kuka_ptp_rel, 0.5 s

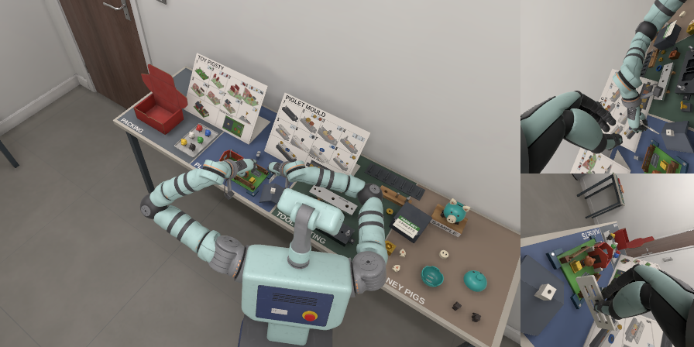R joints 101 30 -64 97 74 -80 43, 566 108 125, 41 -10 -91, 42 90 10, 0, tips 14 34 105, 18 46 106, 3 45 104. L joints 71 86 9 134 132 -99 49, 398 202 333, 42 -5 -91, -58 75 -31, 14, tips 13 -26 105, 18 -52 105, 3 -52 105. Torso joints 133. Base. Camera -425 75 1420, 60 6 -80, 13 -99 2

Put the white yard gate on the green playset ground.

R: PTP_REL {A1 0.72, A2 -14.05, A3 -4.10, A4 -19.47, A5 -7.16, A6 9.31, A7 -5.20}
R: GRIP(0.5)
R: SET_index({index_x -0.3, index_y -2.0, index_z -1.4})
L: PTP_REL {A1 1.09, A2 0.31, A3 -0.79, A4 -0.11, A5 0.17, A6 0.09, A7 0.18}
SET_torso({t1 -1.2})
